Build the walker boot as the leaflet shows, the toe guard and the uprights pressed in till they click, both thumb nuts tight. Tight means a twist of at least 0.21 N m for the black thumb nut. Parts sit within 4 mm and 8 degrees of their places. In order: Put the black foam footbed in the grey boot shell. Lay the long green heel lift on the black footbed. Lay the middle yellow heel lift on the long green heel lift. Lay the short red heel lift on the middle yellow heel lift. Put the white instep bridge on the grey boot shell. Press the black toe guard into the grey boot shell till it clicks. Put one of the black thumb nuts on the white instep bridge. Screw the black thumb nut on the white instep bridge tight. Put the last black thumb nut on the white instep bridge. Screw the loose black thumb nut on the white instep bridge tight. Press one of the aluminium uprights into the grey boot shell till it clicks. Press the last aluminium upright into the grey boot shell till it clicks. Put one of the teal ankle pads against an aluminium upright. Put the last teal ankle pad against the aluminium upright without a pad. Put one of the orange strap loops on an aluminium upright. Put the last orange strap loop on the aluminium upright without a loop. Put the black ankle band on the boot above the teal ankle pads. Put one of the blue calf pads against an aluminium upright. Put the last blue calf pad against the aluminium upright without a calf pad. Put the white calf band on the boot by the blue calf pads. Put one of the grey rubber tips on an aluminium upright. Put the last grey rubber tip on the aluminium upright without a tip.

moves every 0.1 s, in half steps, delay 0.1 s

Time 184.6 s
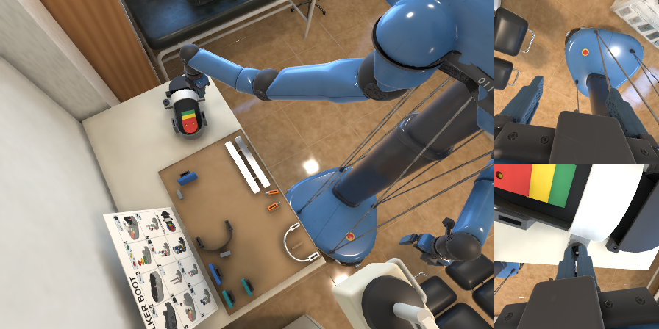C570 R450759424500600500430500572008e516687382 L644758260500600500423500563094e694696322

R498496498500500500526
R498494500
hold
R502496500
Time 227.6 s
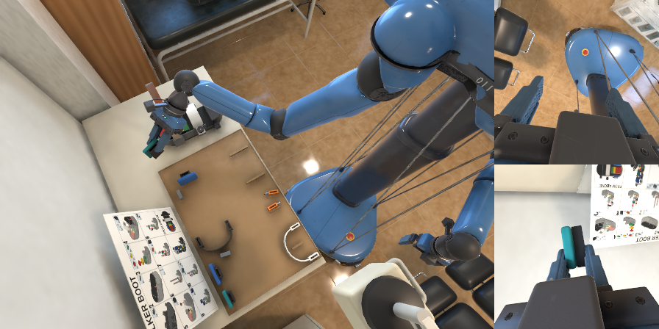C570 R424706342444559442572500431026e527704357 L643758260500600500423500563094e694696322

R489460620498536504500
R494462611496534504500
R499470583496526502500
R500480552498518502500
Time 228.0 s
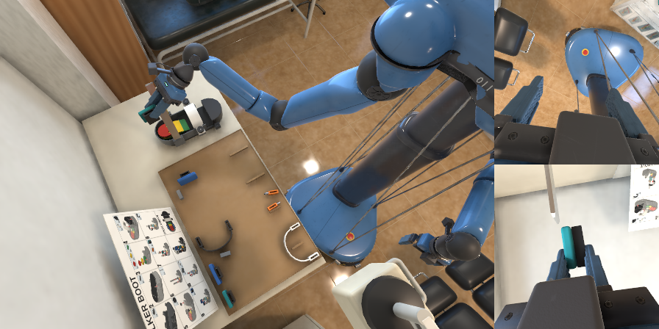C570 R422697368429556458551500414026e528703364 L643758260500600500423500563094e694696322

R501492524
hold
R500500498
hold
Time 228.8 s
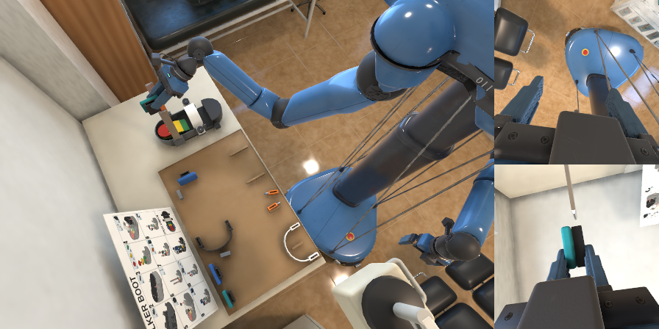C570 R424696373427556461547500412026e529703366 L643758260500600500423500563094e694696322

R519506510
R511504507
hold
hold
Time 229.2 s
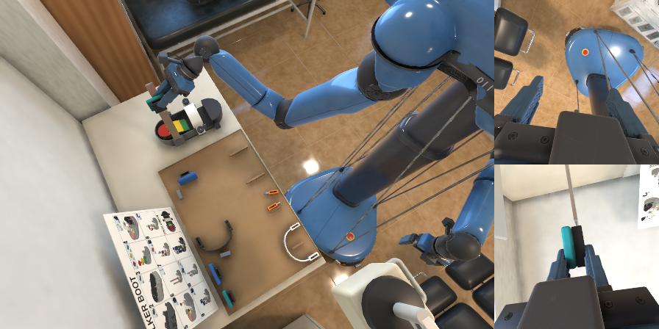C570 R427698375427556461547500412026e532705366 L643758260500600500423500563094e694696322

R500500498
hold
hold
R500502500
R500506500
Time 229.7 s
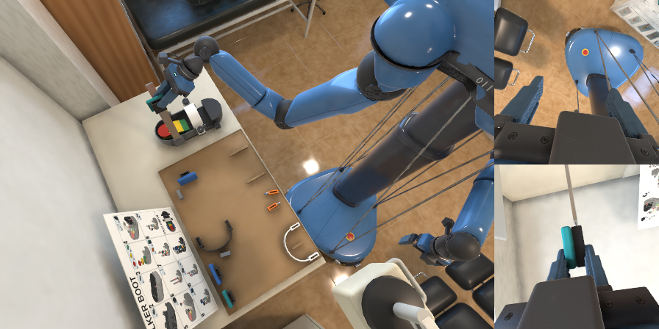C570 R427698375427556461547500412026e532705366 L643758260500600500423500563094e694696322

R500510500
R500510500
R500510500
R500510500
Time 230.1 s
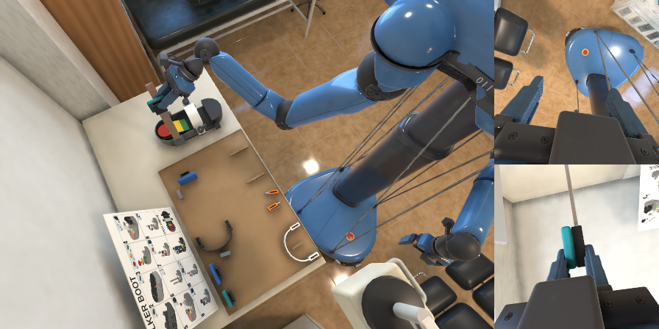C570 R427700375427556461547500412026e533705366 L643758260500600500423500563094e694696322

R500510500
hold
hold
hold
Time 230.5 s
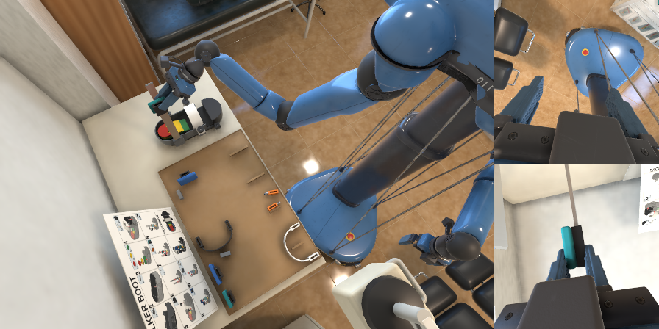C570 R427702375427556461547500412026e534706366 L643758260500600500423500563094e694696322

R500514500
R500530500
R500546500
R500552500
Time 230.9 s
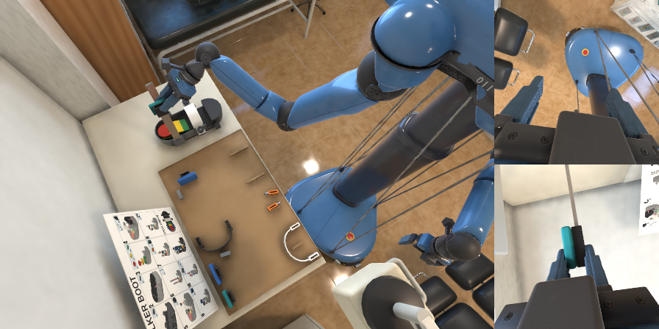C570 R427705375427556461547500412026e535706365 L643758260500600500423500563094e694696322

R500556500
R500558500
R500558500
R500558500
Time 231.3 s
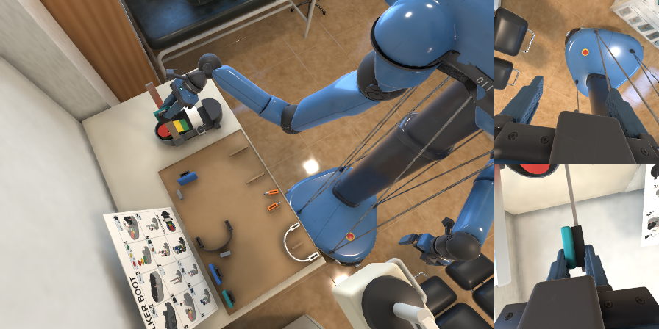C570 R427717375427556461547500412026e538708363 L643758260500600500423500563094e694696322

R500558500
R500556500
R500556500
R500558500
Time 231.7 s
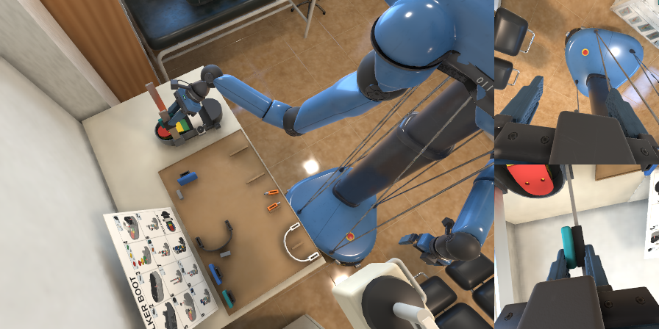C570 R427730375427556461547500412026e541710362 L643758260500600500423500563094e694696322

R500558498
R500556498
R500552500
R500546500
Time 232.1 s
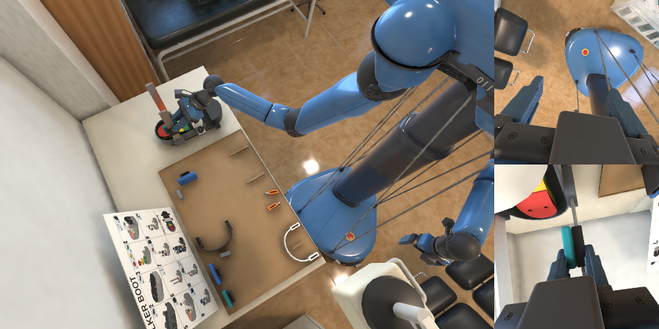C570 R427743375427556461547500412026e542710362 L643758260500600500423500563094e694696322

R500536500
R500524500
R500514500
R500508500
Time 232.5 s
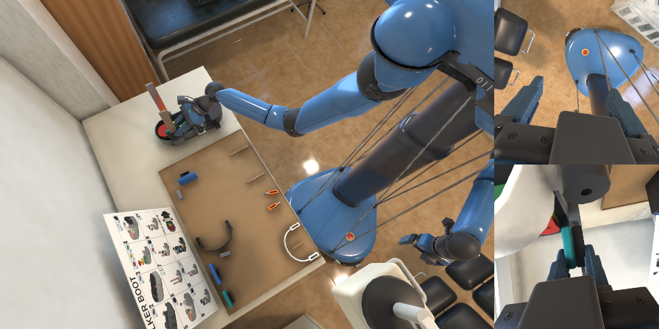C570 R427751375427556461547500412026e541710362 L643758260500600500423500563094e694696322

hold
hold
R500500500500500500515
R500500500500500500513
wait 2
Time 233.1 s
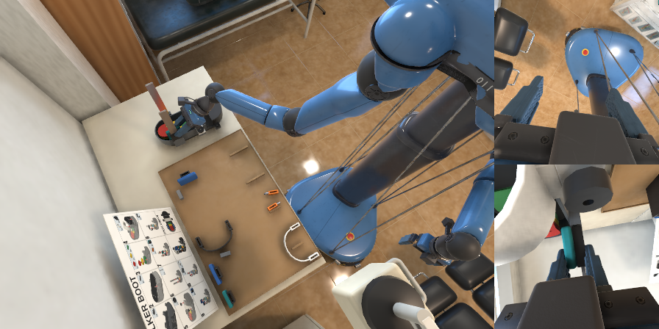C570 R427752375427556461547500412026e541710362 L643758260500600500423500563094e694696322

hold
hold
R502496502
R517482508
R532466517
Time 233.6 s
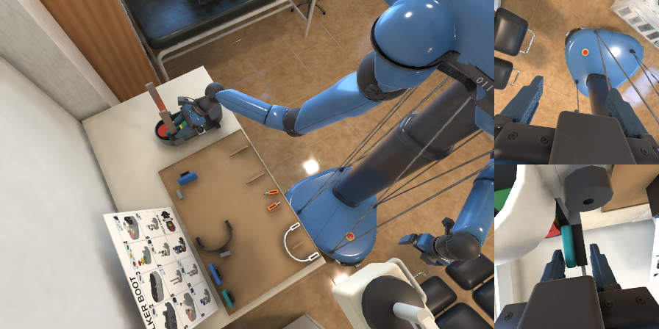C570 R427752375427556461547500412039e541710362 L643758260500600500423500563094e694696322

R547450523
R557440526
R555442522506496501500
R547452511512490503537
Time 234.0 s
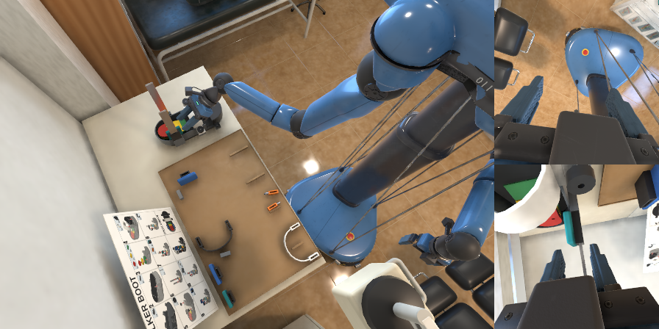C570 R437742380426556461547500411039e548713361 L643758260500600500423500563094e694696322

R533472488523480506500
R519490468533470509500
R506508447541462512500
R499518434548456513500
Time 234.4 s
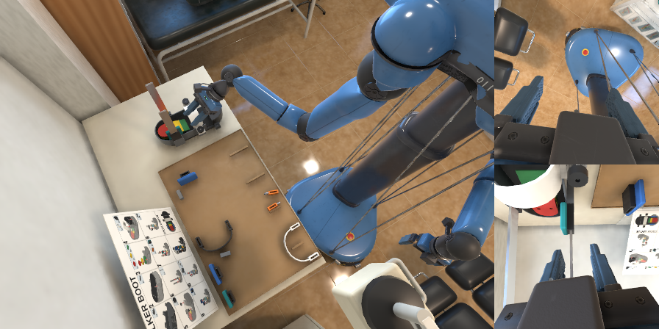C570 R445735378429559461558517420046e553714358 L643758260500600500423500563094e694696322

R499522430550454515500
R501520432550452517500
R501518434550450517500
R503518435548450517500
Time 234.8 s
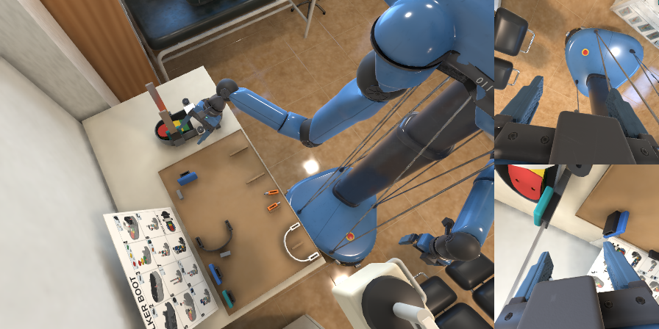C570 R445740363436566462576549457076e554715354 L643758260500600500423500563094e694696322

R507518437548452517500
R510516439548450517500
R512514438546450517500
R512514440544450517500
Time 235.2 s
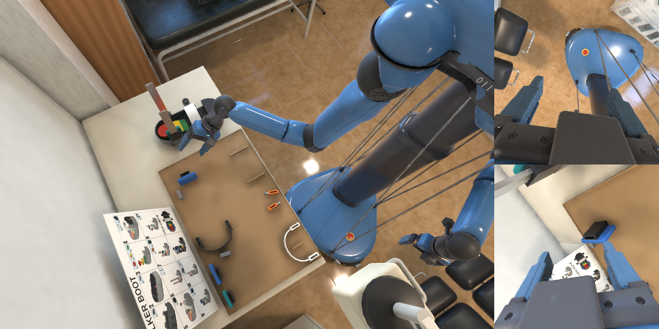C570 R446743349441572464575566509076e557716350 L643758260500600500423500563094e694696322

R512510442544448517500
R514510444544448517500
R516510446544448517500
R519508448544448517500
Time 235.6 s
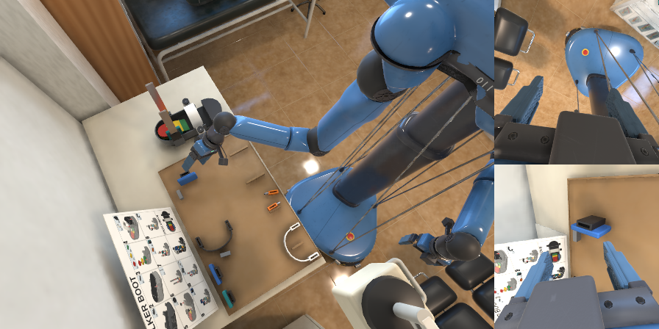C570 R449746336444577468552562558076e560716347 L643758260500600500423500563094e694696322

R519506448542446518500
R519506450542446518500
R521504452542448518500
R521502452542446518500
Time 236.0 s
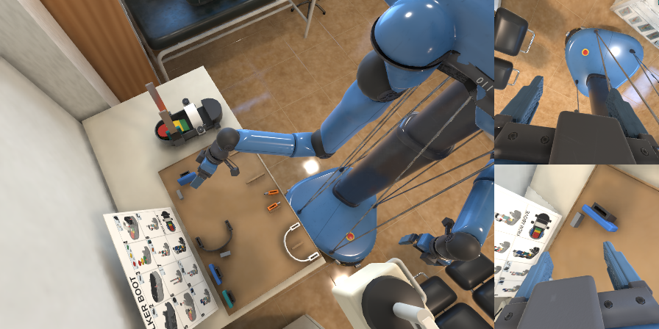C570 R453748324446579472513541590076e563717345 L643758260500600500423500563094e694696322

R519504454542446518500
R515504456538450518500
R509500473523470512500
R503498492506490503500
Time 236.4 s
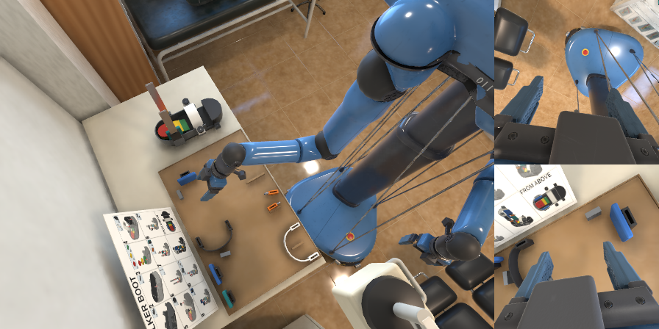C570 R457749314445580476471510595076e566717344 L643758260500600500423500563094e694696322

R500500500
hold
R500500496502496500500
R500504478519478508500
